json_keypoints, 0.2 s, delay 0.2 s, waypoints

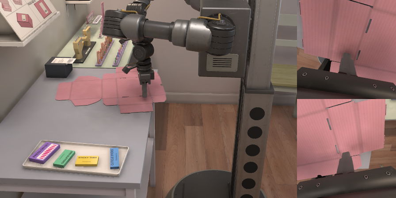R 434 -304 55, -1 0 -100, 24 -97 0, 0. L 370 -21 26, -1 1 -100, 23 -97 -1, 0. Base. Camera 149 1578 798, 11 -89 -44, -99 -12 -2
{"right": {"points": [434.9, -303.8, 175.5, 431.9, -294.0, 55.5, 436.6, -313.4, 55.4]}, "left": {"points": [370.7, -22.1, 145.7, 372.3, -30.9, 25.6, 367.8, -11.4, 25.8]}, "base": [0.0, 0.0, 0.000]}

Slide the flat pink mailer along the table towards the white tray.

{"right": {"points": [434.4, -307.2, 146.2, 432.1, -297.0, 26.2, 437.1, -317.9, 26.3]}, "left": {"points": [370.1, -20.3, 144.5, 372.1, -29.8, 24.5, 367.5, -9.9, 24.6]}}
